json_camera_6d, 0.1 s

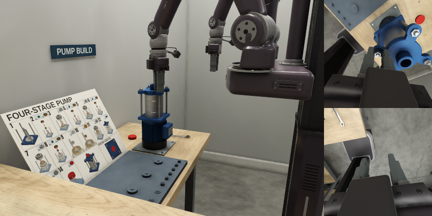R 265 -200 1293, -1 97 26, 37 -24 90, 44. L -12 -80 1018, 1 97 25, -39 -23 89, 20. Base. Camera 1180, 0 -97 -26
{"right": {"position": [0.265, -0.200, 1.293], "rotation": [-0.928, -0.107, 0.356, 0.371, -0.236, 0.898], "gripper": 0.044}, "left": {"position": [-0.012, -0.080, 1.018], "rotation": [-0.923, 0.107, -0.371, -0.386, -0.228, 0.894], "gripper": 0.020}, "base": [0.000, 0.000, 0.000]}

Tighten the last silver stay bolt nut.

{"right": {"position": [0.265, -0.200, 1.293], "rotation": [-0.929, -0.107, 0.356, 0.371, -0.237, 0.898], "gripper": 0.044}, "left": {"position": [-0.012, -0.080, 1.019], "rotation": [-0.633, 0.200, -0.748, -0.774, -0.160, 0.613], "gripper": 0.020}, "base": [0.000, 0.000, 0.000]}
